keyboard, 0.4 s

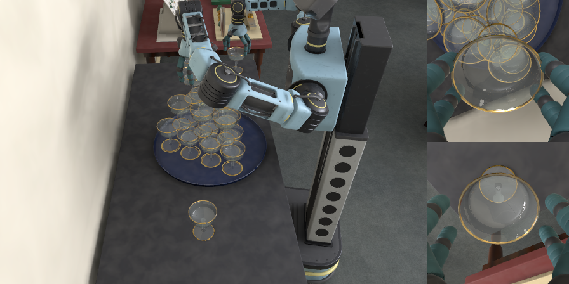R 102 958 1662, 0 100 -1, -89 0 46, 91, tips 19 -53 131, 19 53 131, -19 53 132, -19 -53 131. L -78 741 1123, -1 100 0, -44 -1 -90, 71, tips 19 43 131, 19 -44 131, -19 -43 131, -19 43 131. Base. Camera 1080, -1 69 73, 100 1 0

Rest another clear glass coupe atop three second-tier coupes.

R> f12 x1 L> a1 f9 x15
